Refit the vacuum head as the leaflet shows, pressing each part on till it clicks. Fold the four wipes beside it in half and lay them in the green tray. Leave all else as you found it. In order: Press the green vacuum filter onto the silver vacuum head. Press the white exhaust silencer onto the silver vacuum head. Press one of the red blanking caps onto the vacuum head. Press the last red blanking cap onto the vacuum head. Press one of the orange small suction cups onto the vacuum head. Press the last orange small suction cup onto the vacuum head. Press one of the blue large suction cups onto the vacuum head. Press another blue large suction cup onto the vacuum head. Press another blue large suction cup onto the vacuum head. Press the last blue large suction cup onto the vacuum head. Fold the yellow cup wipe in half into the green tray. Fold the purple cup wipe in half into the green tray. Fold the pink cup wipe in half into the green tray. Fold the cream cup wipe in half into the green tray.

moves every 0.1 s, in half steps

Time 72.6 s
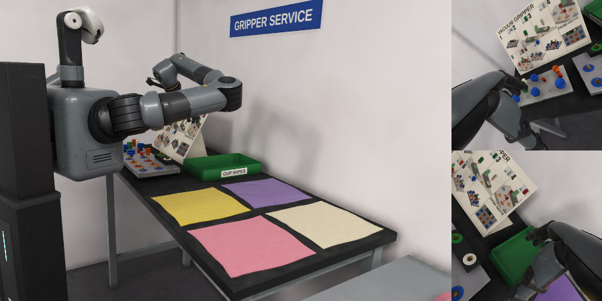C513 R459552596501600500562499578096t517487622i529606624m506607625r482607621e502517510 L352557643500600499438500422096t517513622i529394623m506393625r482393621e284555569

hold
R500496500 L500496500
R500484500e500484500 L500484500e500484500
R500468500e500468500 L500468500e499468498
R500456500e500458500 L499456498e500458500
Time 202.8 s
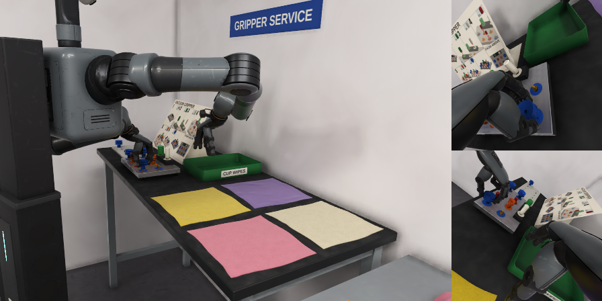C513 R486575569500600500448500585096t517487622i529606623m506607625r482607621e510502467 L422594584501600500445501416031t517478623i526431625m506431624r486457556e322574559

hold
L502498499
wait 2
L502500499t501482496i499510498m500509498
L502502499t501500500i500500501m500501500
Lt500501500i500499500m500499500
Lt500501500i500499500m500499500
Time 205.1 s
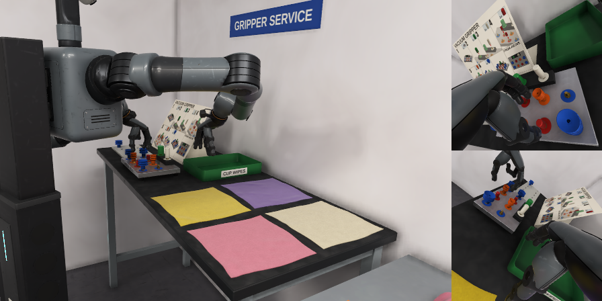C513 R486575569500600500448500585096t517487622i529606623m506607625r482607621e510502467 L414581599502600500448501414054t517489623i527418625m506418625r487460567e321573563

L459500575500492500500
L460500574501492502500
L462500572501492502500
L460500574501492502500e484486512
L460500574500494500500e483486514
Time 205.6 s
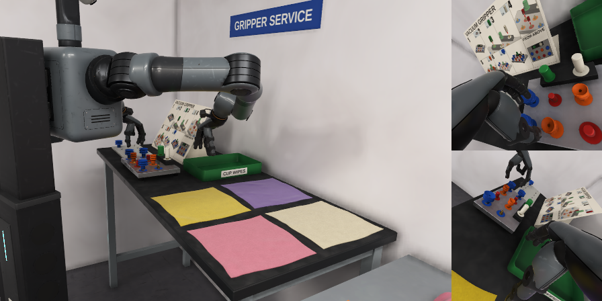C513 R486575569500600500448500585096t517487622i529606623m506607625r482607621e510502467 L404581620501600499454500411054t517489623i527418625m506418625r487460567e316570565

L460500574500494500500
L460498574503492500500
L460498574503492500500
L460498574500494500500
L460500574500494500500
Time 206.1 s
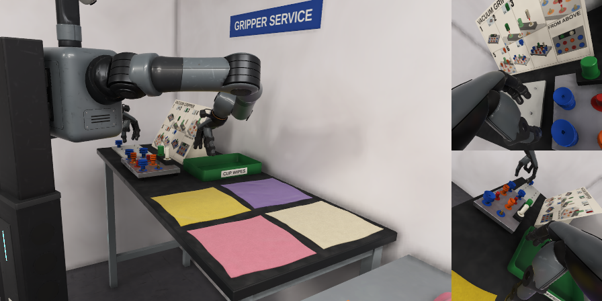C513 R486575569500600500448500585096t517487622i529606623m506607625r482607621e510502467 L394581640501600499460500408054t517489623i527418625m506418625r487460567e315567569

L460500574503492500500
L460500574503492500500
L462498572500494500500
L460498574500494500500
L460498574501492502500
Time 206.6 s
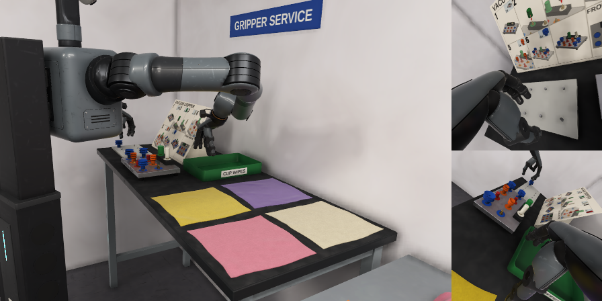C513 R486575569500600500448500585096t517487622i529606623m506607625r482607621e510502467 L383581661501600499466500406054t517489623i527418625m506418625r487460567e315564576

L460500574501492502500
L460500574503494500500
L462500572502494499500
L462500572500492500500
L460498574501492502500
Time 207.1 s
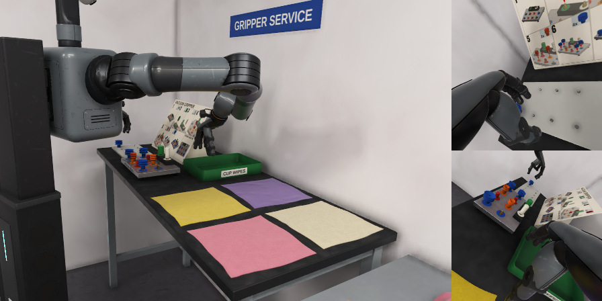C513 R486575569500600500448500585096t517487622i529606623m506607625r482607621e510502467 L373582681500600499472499404054t517489623i527418625m506418625r487460567e318560585

L460500574501492502500
L461504571502494499500
L464510568502494499500
L469526559
L475540548
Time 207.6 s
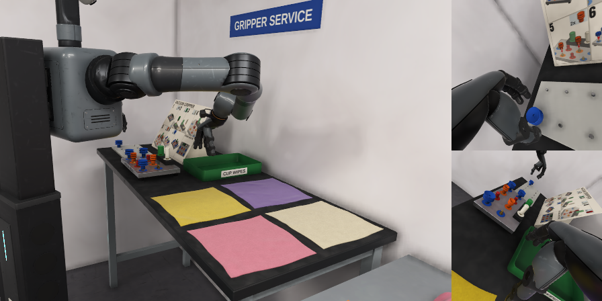C513 R486575569500600500448500585096t517487622i529606623m506607625r482607621e510502467 L364585699500600499477499403054t517489623i527418625m506418625r487460567e323554594

L482540531
L490528519
L497514508
L500504500501500502500
L500500497
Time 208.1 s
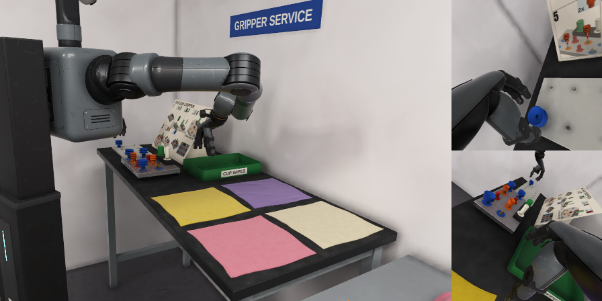C513 R486575569500600500448500585096t517487622i529606623m506607625r482607621e510502467 L362590703500600500477500403054t517489623i527418625m506418625r487460567e326553596

hold
hold
L500508503
L500514506
L501514504
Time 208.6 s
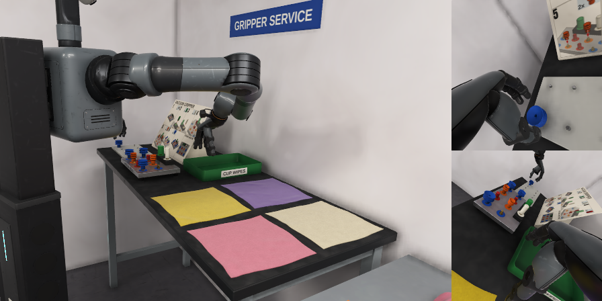C513 R486575569500600500448500585096t517487622i529606623m506607625r482607621e510502467 L362592704500600500477500403054t517489623i527418625m506418625r487460567e326553596

L501512502
L500518500
L499526498
L499530498
L500530500
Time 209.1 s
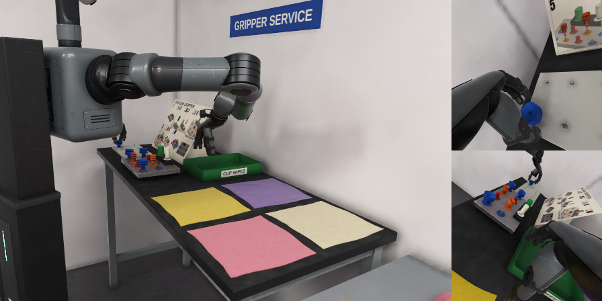C513 R486575569500600500448500585096t517487622i529606623m506607625r482607621e510502467 L362599704500600500477500403054t517489623i527418625m506418625r487460567e327555596

L500522500
L500514500
hold
hold
hold
Lt500494500i499505500m500506500
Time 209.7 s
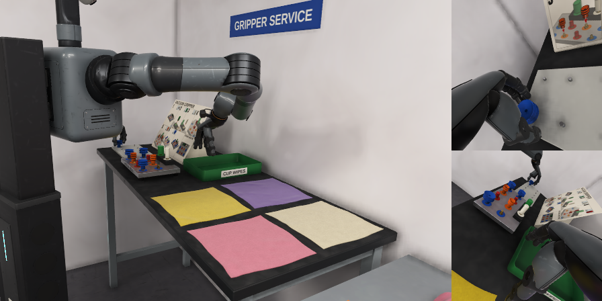C513 R486575569500600500448500585096t517487622i529606623m506607625r482607621e510502467 L362601704500600500477500403054t517489623i527418625m506418625r487460567e328555595

Lt500488500i499511500m500511500
Lt500488500i499512500m500512500
Lt500489500i499512500m500512500
Lt500502501i500503500m500500499
Lt501490498i500506498m500505498r500500499
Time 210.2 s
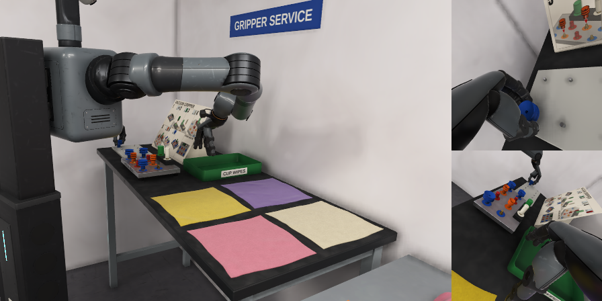C513 R486575569500600500448500585096t517487622i529606623m506607625r482607621e510502467 L362601704500600500477500403034t516480624i526430625m506429625r487460567e328555595

Lt503476493i499511496m500510495r500500497
Lt503471491i499513496m500513496
Lt502478494i499511497m500510497r500500497
Lt502478494i499513497m500512496r500500497
Li499513497r500500497
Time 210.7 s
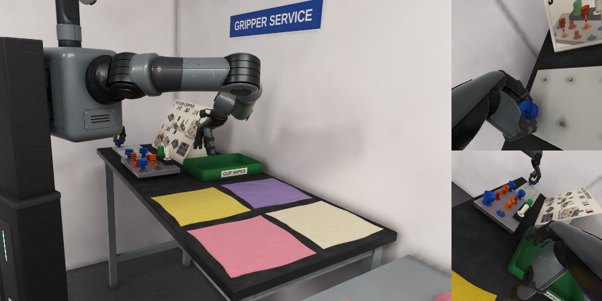C513 R486575569500600500448500585096t517487622i529606623m506607625r482607621e510502467 L362601704500600500477500403027t516475623i526431624m506431624r487460563e328555595

Lr500500497
hold
L500498500m500510497r500499497
L500494500
L500488500
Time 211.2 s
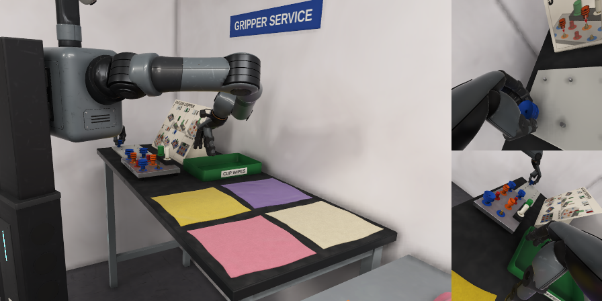C513 R486575569500600500448500585096t517487622i529606623m506607625r482607621e510502467 L362601704500600500477500403027t516475623i525432624m506432624r487459558e328555595

L499482498r500499498
L499478498
L500474500
L503464497t503476493i499513497r500499500
L508448491
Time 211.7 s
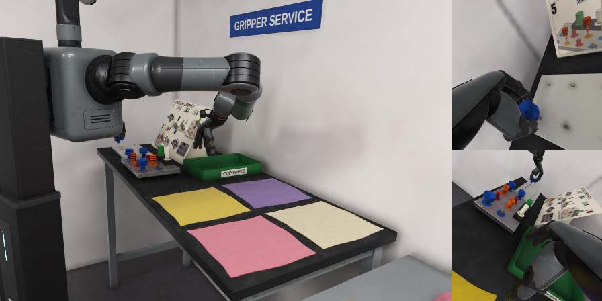C513 R486575569500600500448500585096t517487622i529606623m506607625r482607621e510502467 L362594704500600500477500403030t516477623i526431625m506431624r486458556e327554596

L516442476500502500500t504474492i499514496m500512495e478492495
L526446459500504500500t504472491i499516495m500514494
L535454449500506500500t504470490i499517495m500515494
L540460442499506498500t504467488i499518494m500517493
L543470439497506500500m500516494
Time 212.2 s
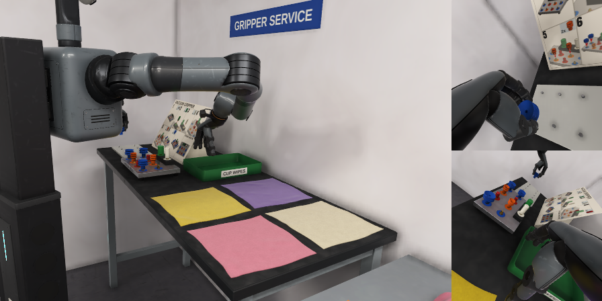C513 R486575569500600500448500585096t517487622i529606623m506607625r482607621e510502467 L369580693500600501473501404031t516478623i526430625m506431624r486457557e321555592

L546482437498506501500
L546492434
L548498433499504498500
L548500433499504498500
L548500433
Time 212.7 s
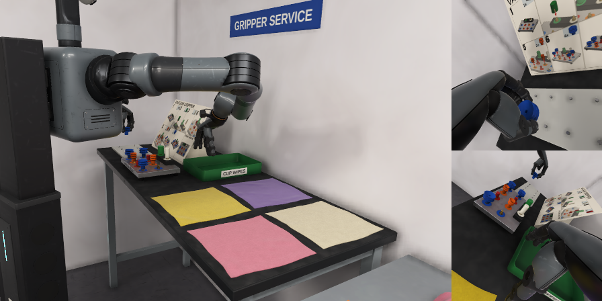C513 R486575569500600500448500585096t517487622i529606623m506607625r482607621e510502467 L380578676500600501470501405031t516478623i526430625m506430624r486457557e319560585

L548502433498504501500
L548500433
L546500431497504500500
L545500432
L546500434500504500500
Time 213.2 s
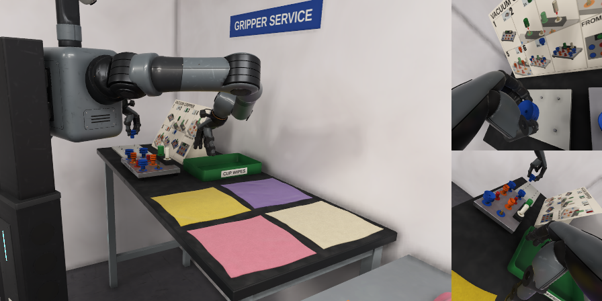C513 R486575569500600500448500585096t517487622i529606623m506607625r482607621e510502467 L394578656500600500467500406031t516478623i526430625m506430624r486457557e321564580

L548500433500504500500
L548500433
L548500433497504500500
L548500433e512508495
L548500433500504500500
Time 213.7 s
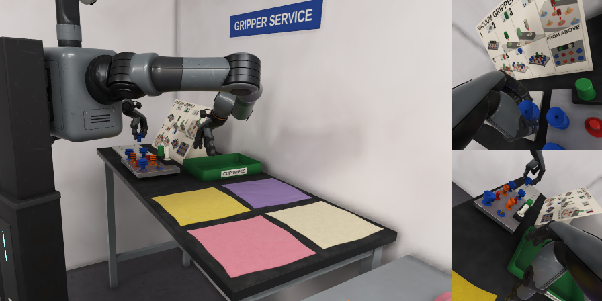C513 R486575569500600500448500585096t517487622i529606623m506607625r482607621e510502467 L406578637500600500464500407031t516478623i526430625m506430624r486457557e324568577

L546500434500504500500
L548500433
L548500433500504500500
L548500433
L548502433497504500500
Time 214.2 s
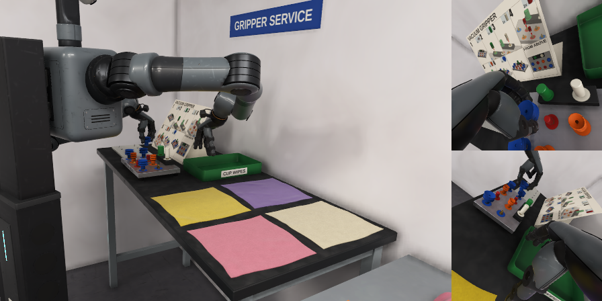C513 R486575569500600500448500585096t517487622i529606623m506607625r482607621e510502467 L419578618500600501461501408031t516478623i526430625m506430624r486457557e331571575

L548500433
L545500432500504500500
L548500433500504500500e538508501
L546502434
L543504437498504501500
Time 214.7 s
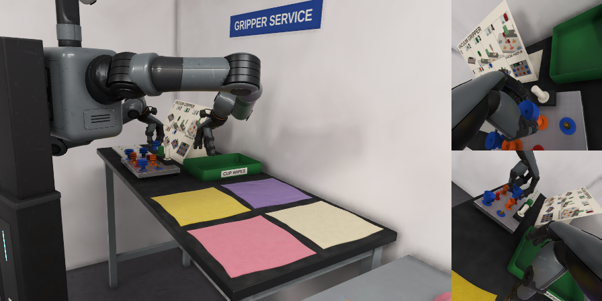C513 R486575569500600500448500585096t517487622i529606623m506607625r482607621e510502467 L431578600500600500459500409031t516478623i526430625m506430624r486457557e342574575

L537518447
L522540468
L510546487
L502538496
L499524498
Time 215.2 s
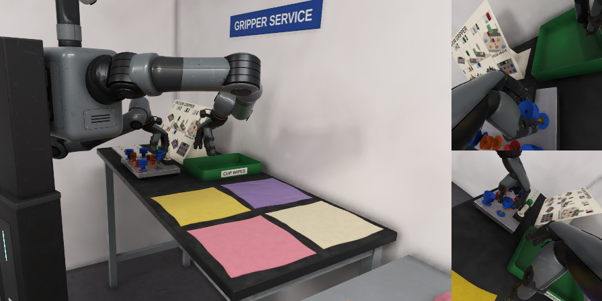C513 R486575569500600500448500585096t517487622i529606623m506607625r482607621e510502467 L437586592500600500457500410031t516478623i526430625m506430624r486457557e344575571

hold
L500504500t505466488i499518495
hold
L498500501
hold
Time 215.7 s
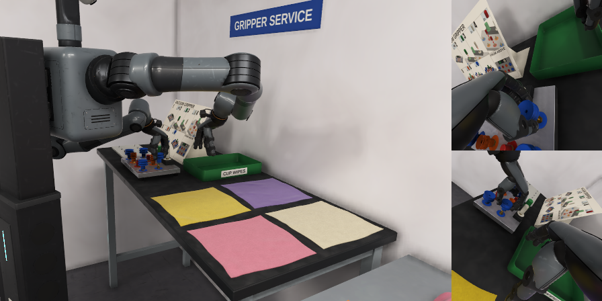C513 R486575569500600500448500585096t517487622i529606623m506607625r482607621e510502467 L436588592500600500457500410031t516478623i526430625m506430624r486457557e343576571

hold
L500498500
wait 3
L498502501
L498506501
L498506501
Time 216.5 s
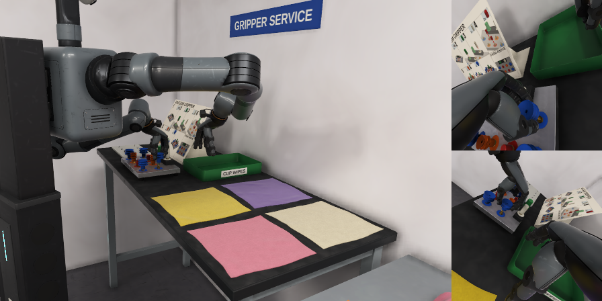C513 R486575569500600500448500585096t517487622i529606623m506607625r482607621e510502467 L436588592500600500457500410031t516478623i526430625m506430624r486457557e342575571

L497506500
L497506500
L497506500503500500500
L498506501
L500506500500500500500
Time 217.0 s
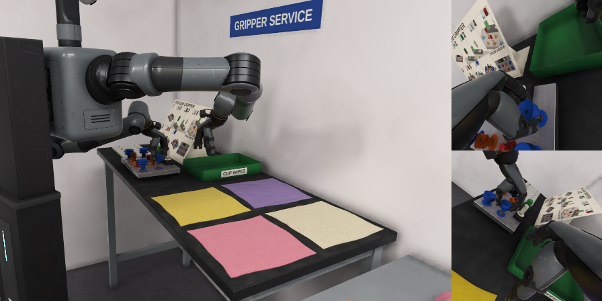C513 R486575569500600500448500585096t517487622i529606623m506607625r482607621e510502467 L436590592500600501457501410031t516478623i526430625m506430624r486457557e341575571

L500508500
L500508500
L500506500
L500508500
L500510500
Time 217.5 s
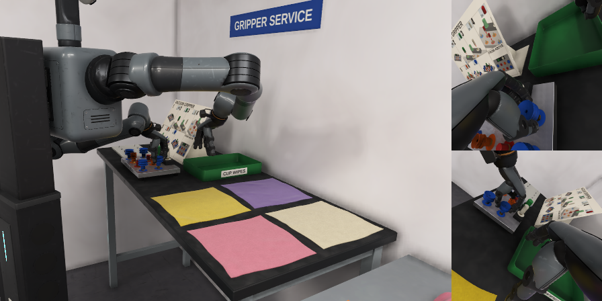C513 R486575569500600500448500585096t517487622i529606623m506607625r482607621e510502467 L436592592500600500457500410031t516478623i526430625m506430624r486457557e340576570

L498508501
L498508501
L500508500e495498507
L500508500
L500510500
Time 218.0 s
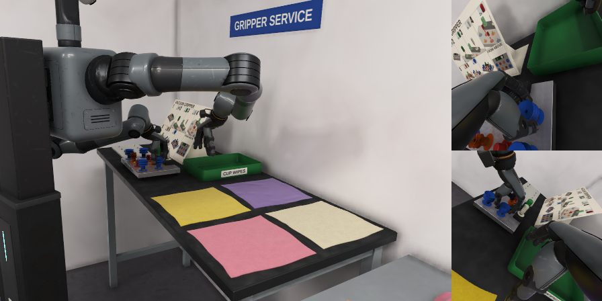C513 R486575569500600500448500585096t517487622i529606623m506607625r482607621e510502467 L436593592500600501457500410031t516478623i526430625m506430624r486457557e340575571

L500514500
L498516501
L498518501
L498522501
hold
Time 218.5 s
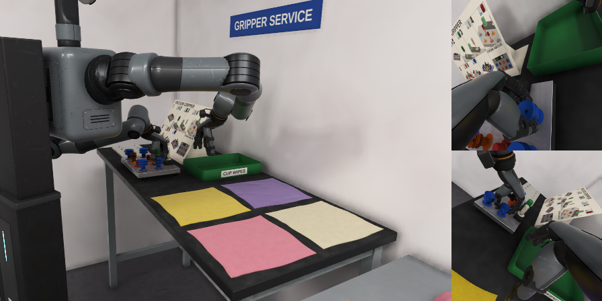C513 R485575568500600500448500585096t517487622i529606623m506607625r482607621e510502467 L436594592501600501457501410031t516478623i526430625m506430624r486457557e339575570

L500520503
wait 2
L498516501
L498512501
L500508503
L498504501
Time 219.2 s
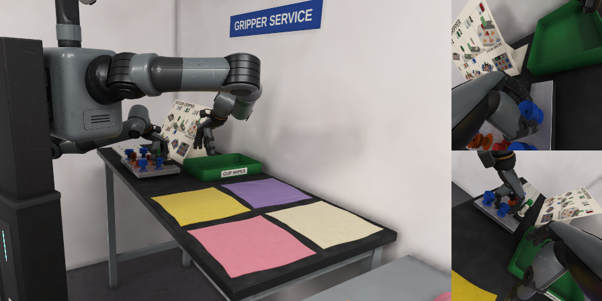C513 R486575569500600500448500585096t517487622i529606623m506607625r482607621e510502467 L436594592500600500457500410031t516478623i526431625m506431624r486457557e340575570

L498500501
L498496501
hold
L500496500
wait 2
L500498500t502482496i499510498m500509497
L500500500t500499500i500501500m500501500
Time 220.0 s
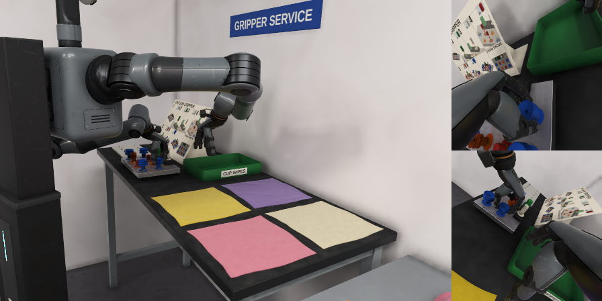C513 R486575569500600500448500585096t517487622i529606623m506607625r482607621e510502467 L436593592500600500457500410032t516478623i526430625m506430625r486457557e340575570

L498502501t500501500i500499500m500499500
Lt500501500i500498500m500498500
L500502500t500501500i500498500m500498500
Lt500502500i500497500m500497500
Lt500507500i501493500m500492500r500501504
Lt500508500i501493500r500501505
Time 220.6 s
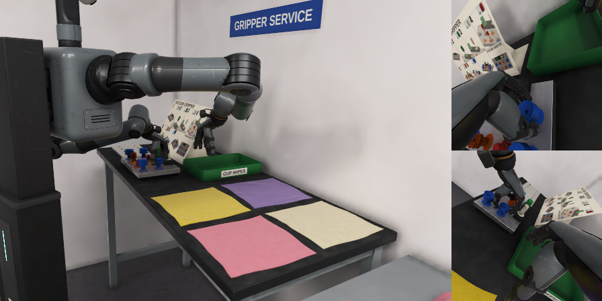C513 R486575569500600500448500585096t517487622i529606623m506607625r482607621e510502467 L436594592500600500457500410042t516483624i526425625m506425625r486457557e340575570

Lt500505500r500501505
L500498500t500501500r500501505
L500488500r500501504
L499476498r500501504
L499454498t500499500
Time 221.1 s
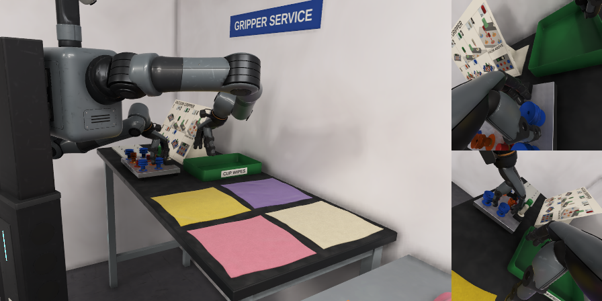C513 R486575569500600500448500585096t517487622i529606623m506607625r482607621e510502467 L436591592500600500457500410051t516487624i527420625m506420625r487459565e340575571

L498436501
L492434509500504500500
L486440520500508500500e507490523
L473450536500514500500e484486527
L464460550500520500500
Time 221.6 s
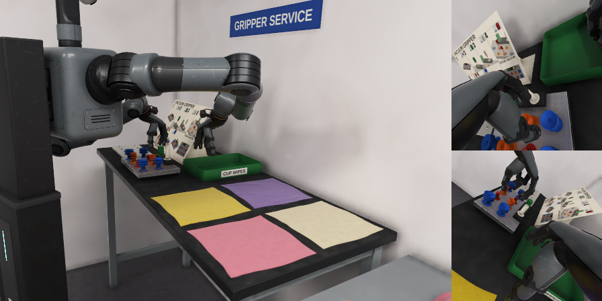C513 R486575569500600500448500585096t517487622i529606623m506607625r482607621e510502467 L433575597500600500452500412050t517487624i527420625m506420625r487459567e343574575

L459466557500522500500
L457470558500522500500
L456470559500524500500
L457470558500524500500
L459470556500522500500
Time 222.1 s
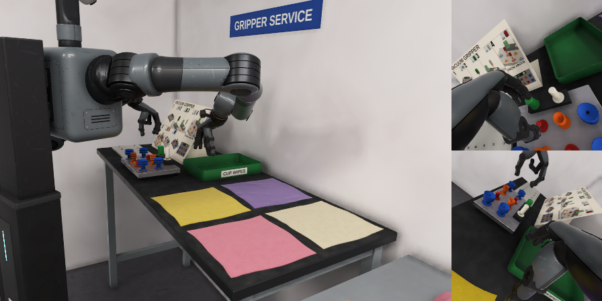C513 R486575569500600500448500585096t517487622i529606623m506607625r482607621e510502467 L421567612500600500434500425050t517487624i527420625m506420625r487459567e332569579

L462472554500520500500
L471480540500514500500
L482488526500508500500
L491494511500504500500
L497496503
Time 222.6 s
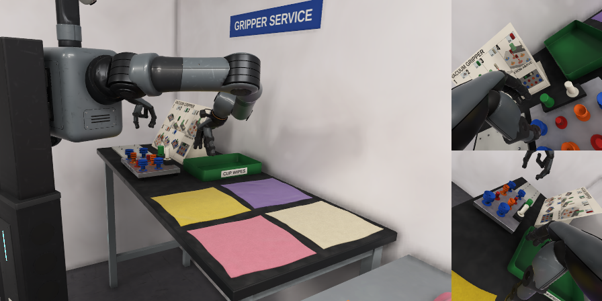C513 R486575569500600500448500585096t517487622i529606623m506607625r482607621e510502467 L415562622500600500425500434050t517487624i527420625m506420625r487459567e328567581

hold
hold
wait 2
L500502500
L502502499
hold
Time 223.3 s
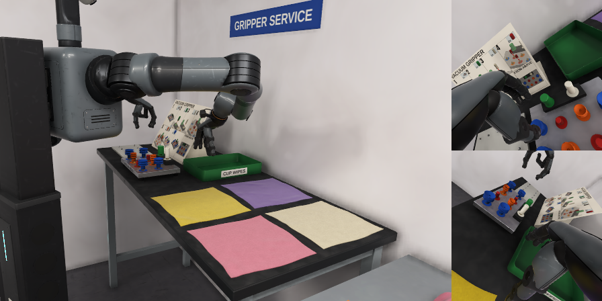C513 R486575569500600500448500585096t517487622i529606623m506607625r482607621e510502467 L415562622500600500425500434050t517487624i527420625m506420625r487459567e328567581

hold
hold
E497508
E488529
E479554
E473568
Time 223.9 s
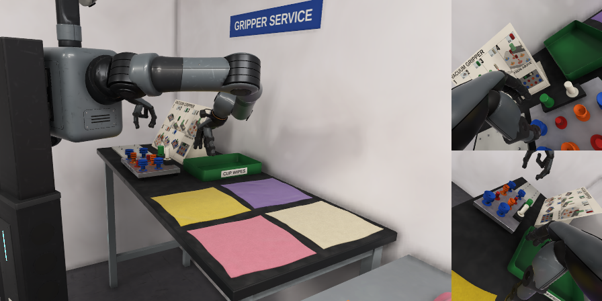C513 R486575569500600500448500585096t517487622i529606623m506607625r482607621e510502467 L415562622500600500425500434050t517487624i527420625m506420625r487459567e328567581

E477560
hold
hold
hold
hold
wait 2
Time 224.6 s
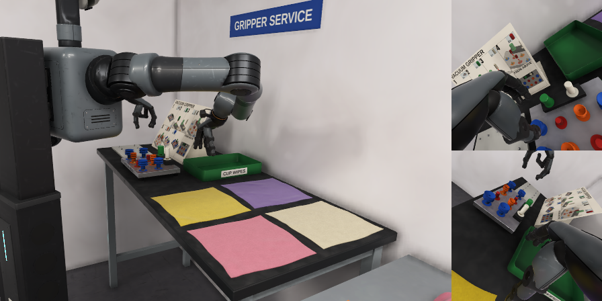C513 R486575569500600500448500585096t517487622i529606623m506607625r482607621e510502467 L415562622500600500425500434050t517487624i527420625m506420625r487459567e328567581

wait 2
R495494506503500503500
R485482519512502508500
R475468534520504513500
R469454545526506516500e500506500
R470438557533510520500e501512496
